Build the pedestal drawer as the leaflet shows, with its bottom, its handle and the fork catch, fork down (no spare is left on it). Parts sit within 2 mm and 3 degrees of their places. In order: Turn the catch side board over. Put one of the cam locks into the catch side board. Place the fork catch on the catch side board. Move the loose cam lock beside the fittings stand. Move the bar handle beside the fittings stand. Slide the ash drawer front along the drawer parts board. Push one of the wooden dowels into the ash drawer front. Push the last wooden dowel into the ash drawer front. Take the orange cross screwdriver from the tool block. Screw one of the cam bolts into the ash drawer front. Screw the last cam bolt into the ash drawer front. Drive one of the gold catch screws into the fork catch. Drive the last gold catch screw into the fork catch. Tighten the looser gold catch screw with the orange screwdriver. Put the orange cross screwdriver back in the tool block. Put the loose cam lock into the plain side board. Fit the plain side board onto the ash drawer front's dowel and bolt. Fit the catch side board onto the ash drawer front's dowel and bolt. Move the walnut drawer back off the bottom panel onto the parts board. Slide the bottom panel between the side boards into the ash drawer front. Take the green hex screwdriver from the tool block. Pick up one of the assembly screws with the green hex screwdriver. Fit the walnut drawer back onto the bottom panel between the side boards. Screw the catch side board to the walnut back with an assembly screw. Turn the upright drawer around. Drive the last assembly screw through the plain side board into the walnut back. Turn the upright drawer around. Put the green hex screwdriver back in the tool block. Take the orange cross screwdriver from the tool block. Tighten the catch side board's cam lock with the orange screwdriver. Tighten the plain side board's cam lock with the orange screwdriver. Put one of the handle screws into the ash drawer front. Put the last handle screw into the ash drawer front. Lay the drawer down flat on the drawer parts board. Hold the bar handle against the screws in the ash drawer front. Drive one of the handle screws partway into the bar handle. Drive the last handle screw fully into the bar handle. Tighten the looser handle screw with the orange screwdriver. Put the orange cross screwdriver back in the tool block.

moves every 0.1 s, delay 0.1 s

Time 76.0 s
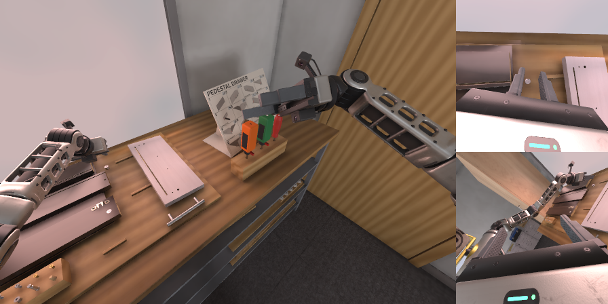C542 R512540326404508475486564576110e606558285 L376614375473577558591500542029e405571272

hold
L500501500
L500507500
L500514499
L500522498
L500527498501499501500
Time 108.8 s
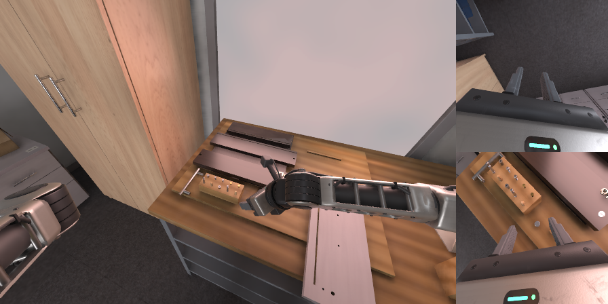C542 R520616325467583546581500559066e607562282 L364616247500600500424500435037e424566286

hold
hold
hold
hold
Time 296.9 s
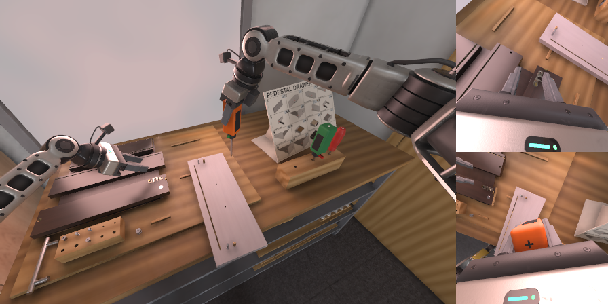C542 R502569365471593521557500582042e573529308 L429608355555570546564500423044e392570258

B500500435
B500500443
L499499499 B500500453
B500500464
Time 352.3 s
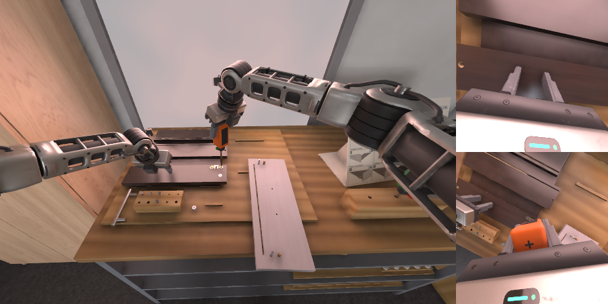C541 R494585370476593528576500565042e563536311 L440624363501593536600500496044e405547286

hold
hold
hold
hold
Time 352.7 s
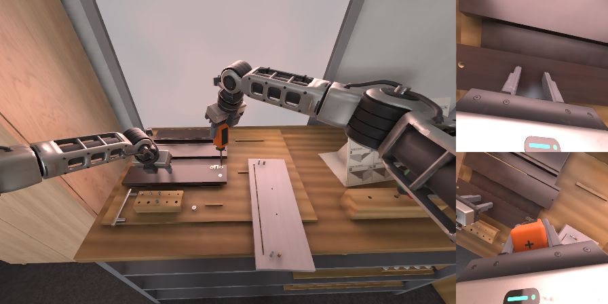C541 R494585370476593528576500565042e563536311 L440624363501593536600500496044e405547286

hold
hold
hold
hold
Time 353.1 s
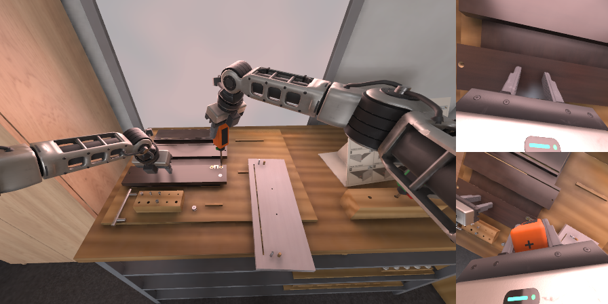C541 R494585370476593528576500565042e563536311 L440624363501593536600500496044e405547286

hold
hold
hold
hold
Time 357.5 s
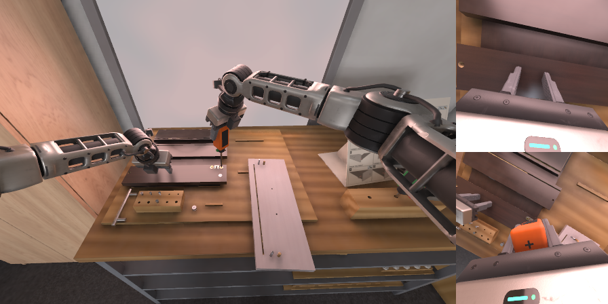C541 R494587370475592529575500566042e564537311 L440624364501593537600500496044e405547286

R501519502
hold
R501520502
R501521502
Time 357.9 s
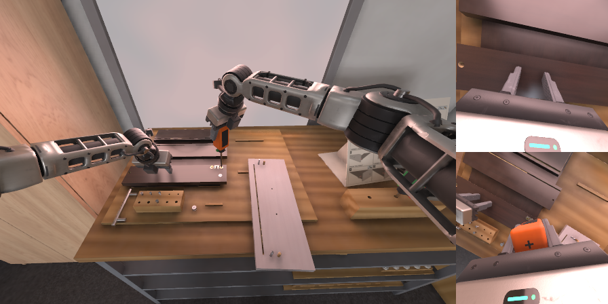C541 R494587370475592529575500566042e564537311 L440624364501593537600500496044e405547286

R502522502
R502523501
R502524502
R502525502
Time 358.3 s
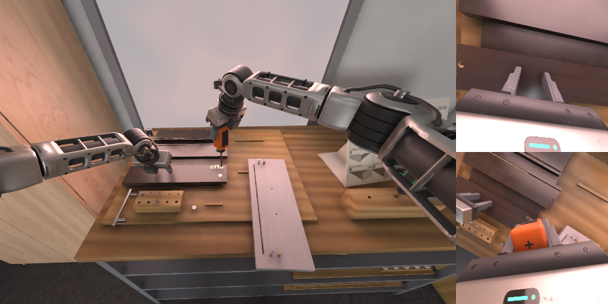C541 R494587370475592529575500567042e564538311 L440624364501593537600500496044e405547287

R502526502
R502527502
R502527502
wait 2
R502525502
R501523503
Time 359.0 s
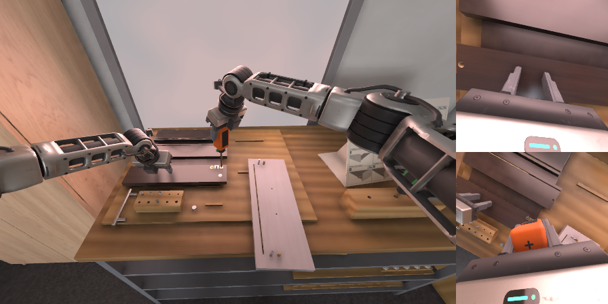C541 R494587370474592529575500566042e564538311 L440624364501593537600500496044e405547287

R500518503
R500513504
R499508504
R499502504
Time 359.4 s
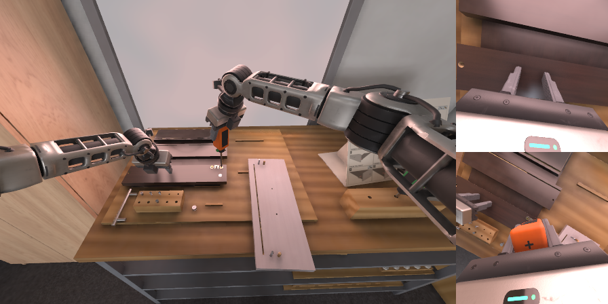C541 R494587370475593528575500566042e563537311 L440624363501593537600500496044e405547286

R498496504
R496491503
R491488502
R486491502
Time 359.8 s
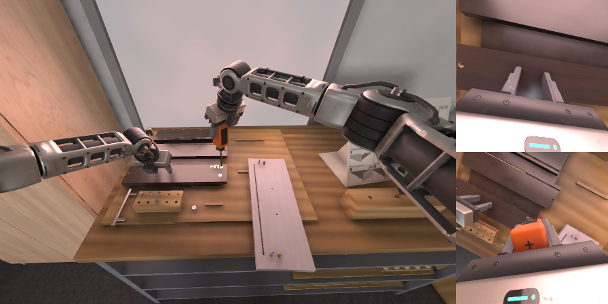C541 R493585370476593527576500565042e562536310 L440624363501593536600500496044e405547286

R483496502
R482499502e483495501
R485502502e487495500
R490503502e491500500
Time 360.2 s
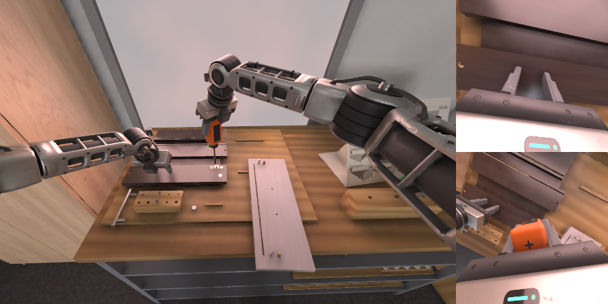C541 R486582370476593527576500565042e556534311 L440624363501593536600500496044e405547286

R495504502e495503500
Re499501500
hold
hold
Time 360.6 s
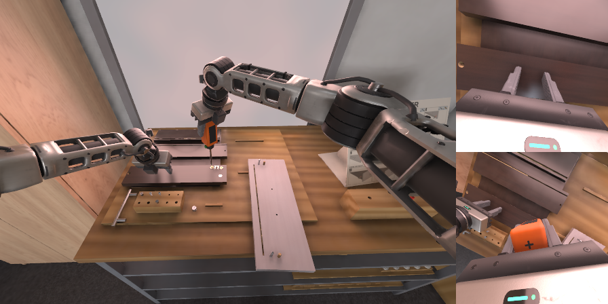C541 R484583370476593528576500565042e553535311 L440624363501593536600500496044e405547286

R499501503
hold
R499502502
hold
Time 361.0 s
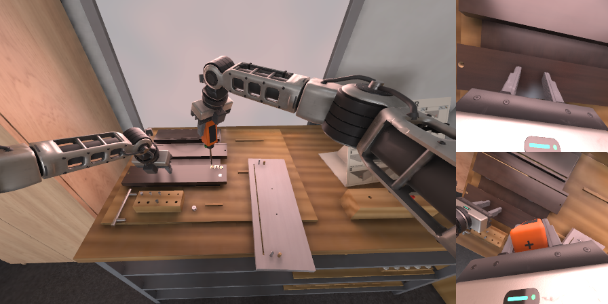C541 R484583370476593528576500565042e553534311 L440624363501593536600500496044e405547286

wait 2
R500502501
hold
R500503502
R500504502
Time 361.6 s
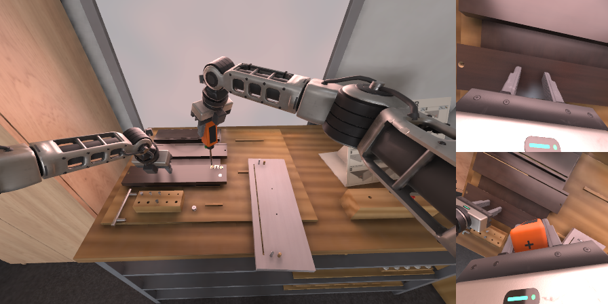C541 R484584370476593528576500565042e553535311 L440624363501593536600500496044e405547286

R500505502
R499505502
R499504502
R499503502
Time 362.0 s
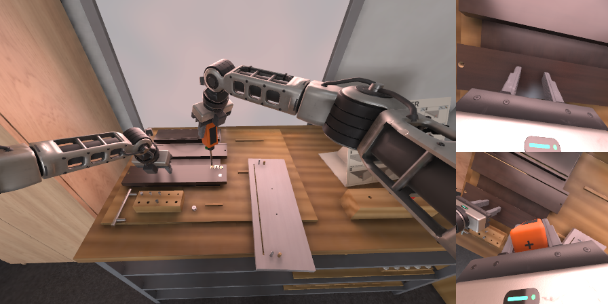C541 R484585370476593528576500565042e553535311 L440624363501593536600500496044e405547286

R500504502
hold
hold
hold
hold
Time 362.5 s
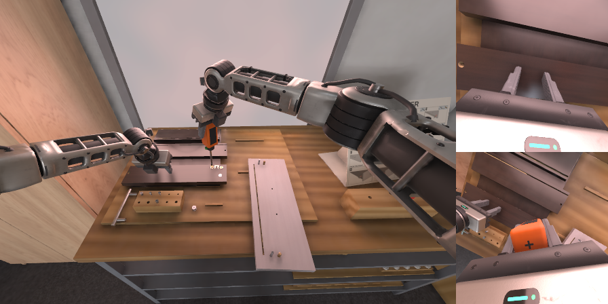C541 R484585370476593528576500565042e554536311 L440624363501593536600500496044e405547286

R499505502
R500507502
R500508501
R501510501
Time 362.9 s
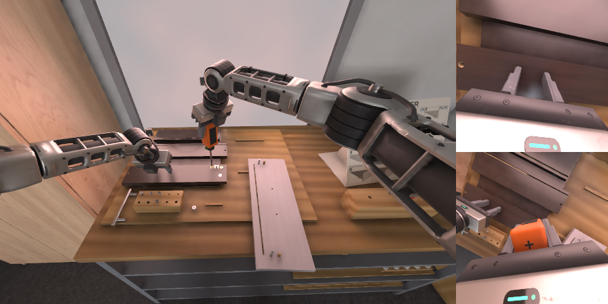C541 R484585370476593528576500565042e554536311 L440624363501593536600500496044e405547286

R501510501
R501512502
R501514502
hold
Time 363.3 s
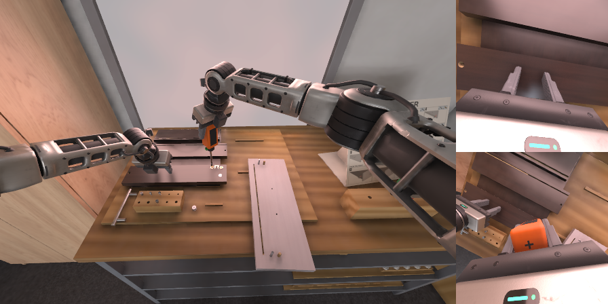C541 R484586370475593529576500565042e555536311 L440624363501593536600500496044e405547286

R501515501
R501516502
hold
hold
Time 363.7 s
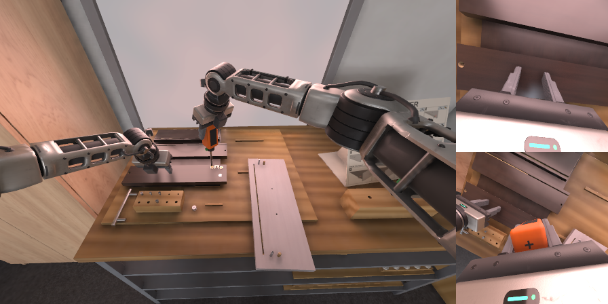C541 R484586370475592529576500565042e555537311 L440624364501593537600500496044e405547286

hold
R501516502
hold
hold
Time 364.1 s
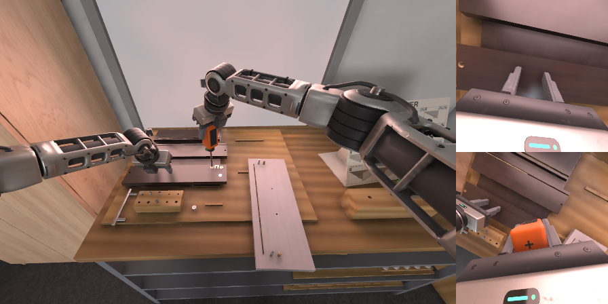C541 R484586370475592529576500565042e555537311 L440624364501593537600500496044e405547286

hold
R501515502
R501515502
R501515502
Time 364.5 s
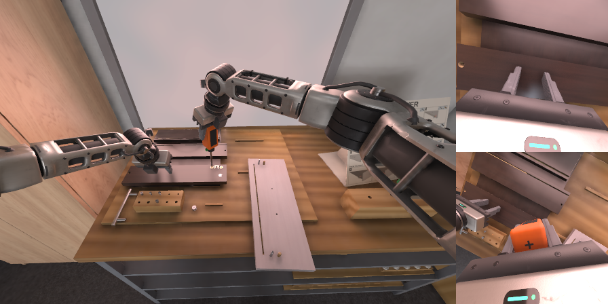C541 R484587370475592529576500565042e555537311 L440624364501593537600500496044e405547286

R501515502
R501515502
R501515502
R501515502
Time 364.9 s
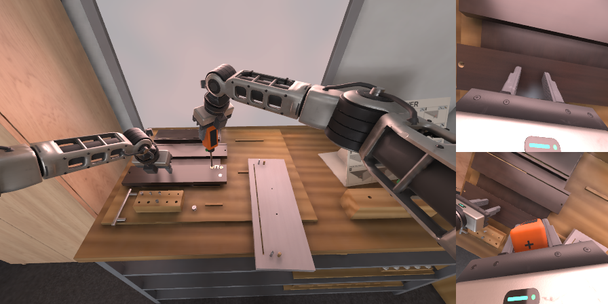C541 R484587370475592529576500565042e555537311 L440624364501593537600500496044e405547286

hold
R501515502
hold
R501516502
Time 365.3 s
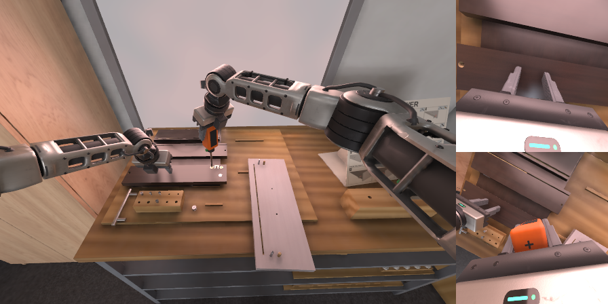C541 R484587370475592529575500566042e555537311 L440624364501593537600500496044e405547286

hold
hold
R501516502
hold
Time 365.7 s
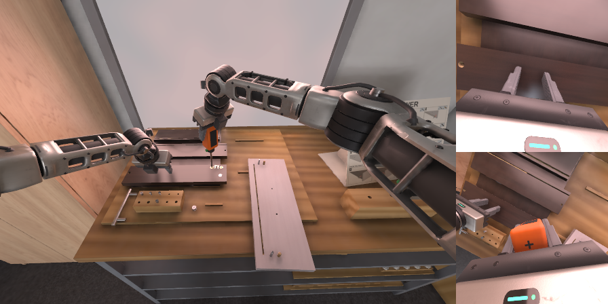C541 R484587370475592529575500566042e555537311 L440624364501593537600500496044e405547286

hold
R501517502
hold
hold
R502518502
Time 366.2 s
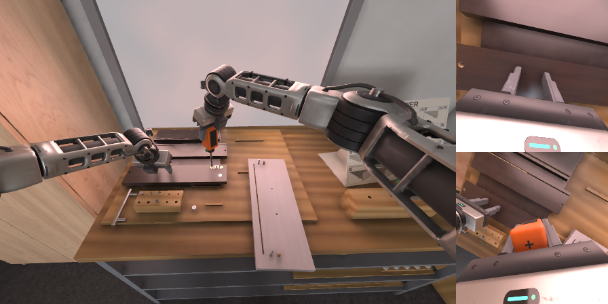C541 R484587370475592529575500566042e555537311 L440624364501593537600500496044e405547286

hold
hold
R501519502
R501520502
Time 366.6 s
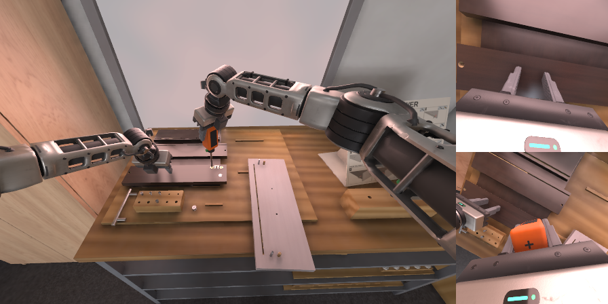C541 R484587370474592529575500566042e555537311 L440624364501593537600500496044e405547286

R502522501
R502523501
R502524502
R502525502
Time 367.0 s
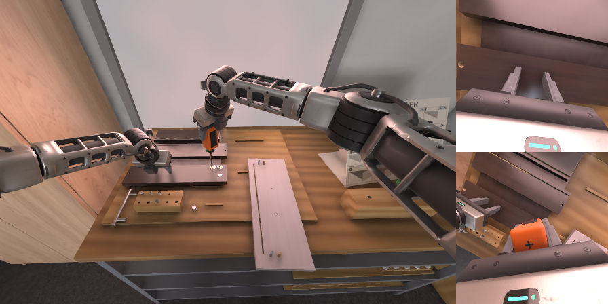C541 R484587370474592529575500567042e556537311 L440624364501593537600500496044e405547286

R502526502
hold
R502527502
hold
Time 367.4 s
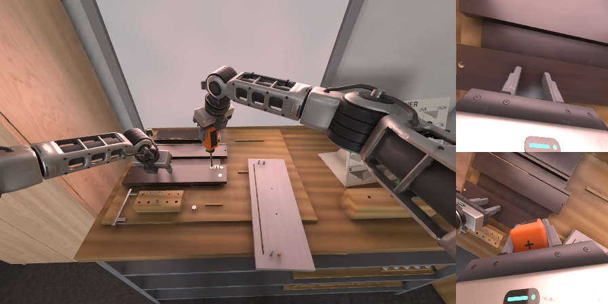C541 R484587370474592529575500566042e556538311 L440624364501593537600500496044e405547287

hold
R502525502
R502523502
R501519503
R500514504
R499509504
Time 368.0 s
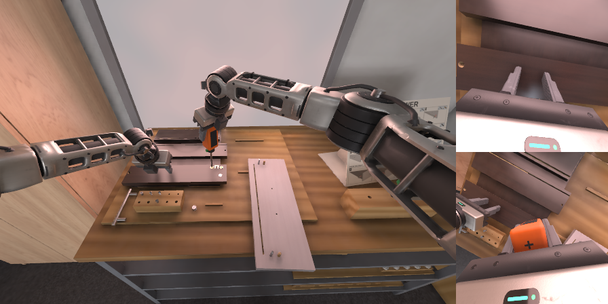C541 R484587370474592529575500566042e556538311 L440624364501593537600500496044e405547286

R499502504 L499516498
R499491504 L499510498
R499479503e497484501 L499502498
R499465502 L499488498
